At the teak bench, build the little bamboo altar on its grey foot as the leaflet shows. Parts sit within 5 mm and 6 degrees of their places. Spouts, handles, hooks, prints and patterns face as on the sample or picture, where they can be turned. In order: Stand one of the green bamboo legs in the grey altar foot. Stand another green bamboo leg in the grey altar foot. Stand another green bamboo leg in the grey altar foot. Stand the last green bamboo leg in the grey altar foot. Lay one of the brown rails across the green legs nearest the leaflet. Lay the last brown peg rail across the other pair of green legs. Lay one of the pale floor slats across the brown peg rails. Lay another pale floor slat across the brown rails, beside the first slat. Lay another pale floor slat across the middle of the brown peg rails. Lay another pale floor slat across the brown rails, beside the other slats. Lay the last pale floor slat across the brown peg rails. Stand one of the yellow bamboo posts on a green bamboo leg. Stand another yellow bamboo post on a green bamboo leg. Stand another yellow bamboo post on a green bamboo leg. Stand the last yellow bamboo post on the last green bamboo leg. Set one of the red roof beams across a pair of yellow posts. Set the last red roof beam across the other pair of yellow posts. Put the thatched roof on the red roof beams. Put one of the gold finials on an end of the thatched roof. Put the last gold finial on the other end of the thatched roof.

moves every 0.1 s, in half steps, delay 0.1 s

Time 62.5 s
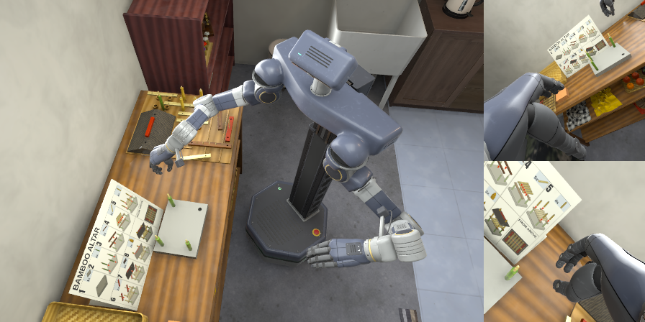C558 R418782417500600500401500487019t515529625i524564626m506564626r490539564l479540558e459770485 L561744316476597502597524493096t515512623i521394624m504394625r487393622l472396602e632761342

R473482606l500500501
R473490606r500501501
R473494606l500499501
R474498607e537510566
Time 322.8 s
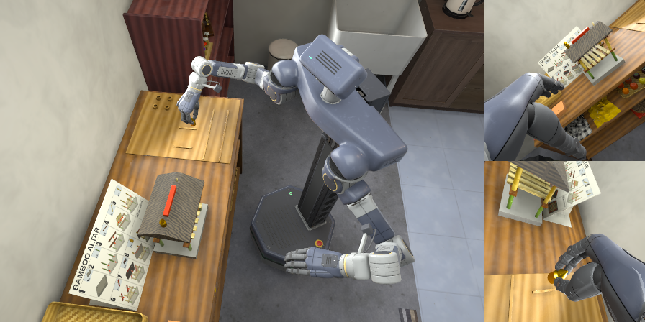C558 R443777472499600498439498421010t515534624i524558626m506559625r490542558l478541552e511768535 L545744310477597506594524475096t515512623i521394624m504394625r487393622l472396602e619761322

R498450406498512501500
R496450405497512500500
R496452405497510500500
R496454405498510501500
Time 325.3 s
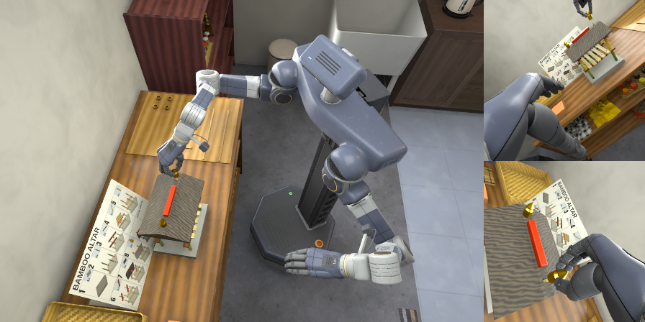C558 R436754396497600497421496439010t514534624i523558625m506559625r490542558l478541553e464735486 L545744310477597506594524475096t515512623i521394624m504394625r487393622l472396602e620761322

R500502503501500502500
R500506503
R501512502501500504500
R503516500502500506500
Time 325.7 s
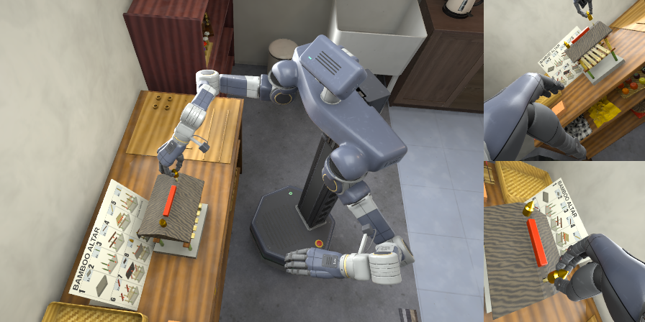C558 R436755396496600498421496439010t514534624i523558625m506559625r490542558l478541553e464735486 L545744310477597506594524475096t515512623i521394624m504394625r487393622l472396602e620761322

R501516502502500506500
R501516502501500504500e500500500
R501516504
R501514504
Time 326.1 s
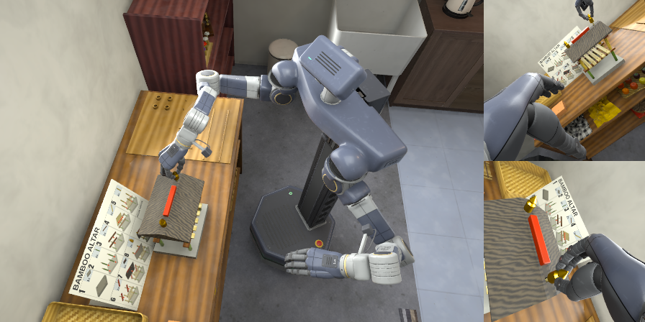C558 R436759396492600500421494439010t514534624i523558625m506559625r490542558l478541553e464736486 L545744310477597506594524475096t515512623i521394624m504394625r487393622l472396602e620761322

R501510504500500500500
R501508504
Rt501506499
Rt501507498r500500499l501500499
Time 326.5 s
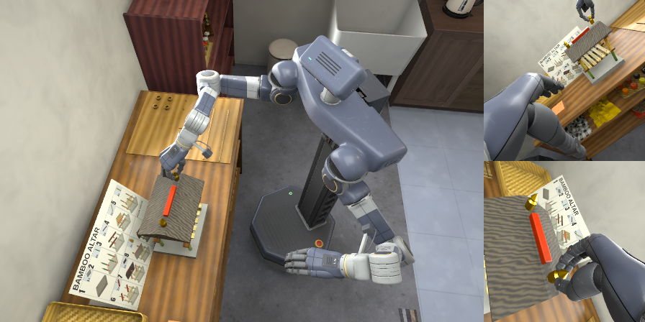C558 R436761396492600500421493439010t514534624i523558625m506559625r490542558l478541553e464738487 L545744310477597506594524475096t515512623i521394624m504394625r487393622l472396602e620761322

Ri500497499m500496498r500500498
Rr500501498l500500498
R501504502
hold
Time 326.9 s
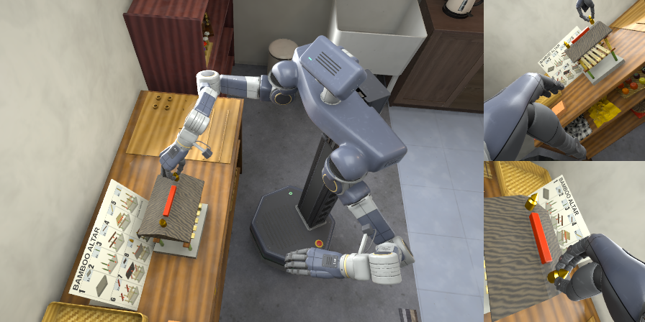C558 R436761396492600500421493439009t515535624i524558625m506559625r490543557l478541551e464738487 L545744310477597506594524475096t515512623i521394624m504394625r487393622l472396602e620761322

R503508503503500500500
R501512504
R501516504501500502500
R501520504
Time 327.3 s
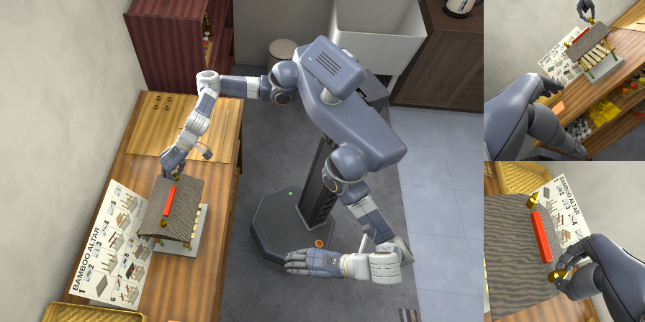C558 R436762396491600501421494439009t515535624i524558625m506559625r490543556l478541551e464738487 L545744310477597506594524475096t515512623i521394624m504394625r487393622l472396602e620761322

R501520504
R500518503
R500514503
hold
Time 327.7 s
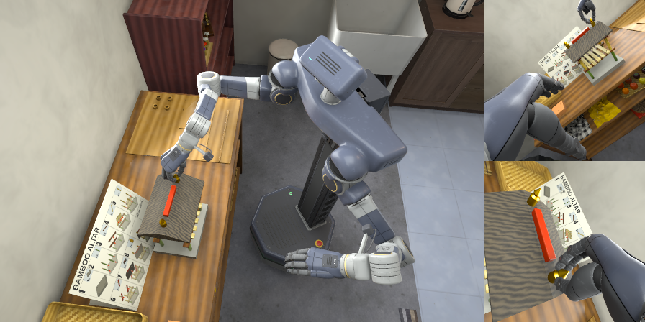C558 R436764396490600501421493439009t514535624i524558625m506559625r490543556l478541551e464740487 L545744310477597506594524475096t515512623i521394624m504394625r487393622l472396602e620761322

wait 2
R501504504
R503496503t501505499i500498500m500497499
Rt500502500i500499500m500499500
Rt500499500i500501500m500501500
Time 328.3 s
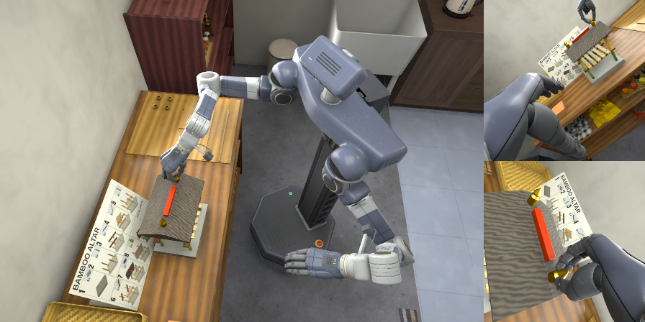C558 R436764396491600501421493439009t515535624i524558625m506559625r490543556l478541551e464739487 L545744310477597506594524475096t515512623i521394624m504394625r487393622l472396602e619761322

Rt500498500i500502500m500503500
Rt500497500i500504500m500504500
R500498503t500496500i500504500m500504500
Rt500495500i500506500m500505500r500498504l500500503
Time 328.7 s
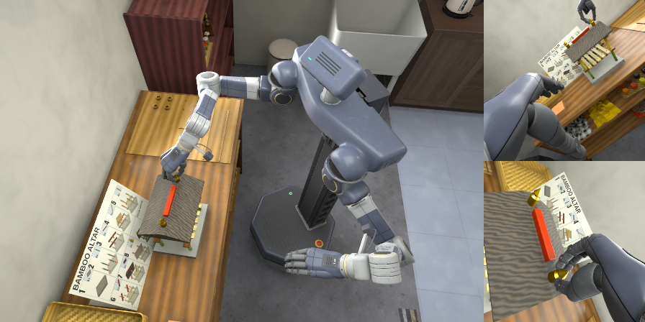C558 R436764396491600501421494439013t514533624i524560625m506562625r490543556l478541551e464739487 L545744310477597506594524475096t515512623i521394624m504394625r487393622l472396602e620761322

Rt500495500i500505500r500499504l500499503
Rt501497500r500498506l501498506
Ri500502500m500501500r500500504l501499503
R503498503l500500503
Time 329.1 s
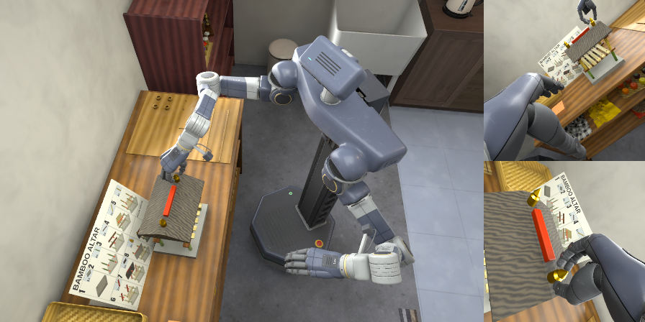C558 R436764396491600501421494439024t514527624i524566625m506567625r490542561l478540554e464739487 L545744310477597506594524475096t515512623i521394624m504394625r487393622l472396602e620761322

R503490503t500499500r500500502l500500502
R501478504r500500502
R501456504e498468494
R505438509t500495500i500505500m500505500r500499501l501500501
